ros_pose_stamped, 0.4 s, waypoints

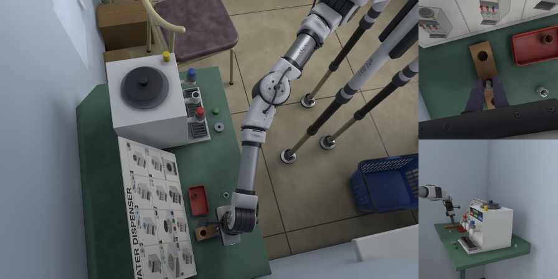R 762 500 48, 20 -3 -98, -10 -99 1, 17. Base. Camera 868 558 1121, -15 -32 -94, -95 30 5
pose: {position: {x: 0.7619, y: 0.4996, z: 0.0481}, orientation: {x: 0.994, y: -0.050, z: 0.101, w: 0.010}}
gripper: {position: 0.0170}
base: {forward: 0.0000, left: 0.0000, turn_left: 0.000}

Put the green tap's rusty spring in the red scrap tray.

pose: {position: {x: 0.7629, y: 0.4972, z: 0.0942}, orientation: {x: 0.994, y: -0.050, z: 0.101, w: 0.010}}
gripper: {position: 0.0098}
base: {forward: -0.0001, left: -0.0001, turn_left: 0.000}
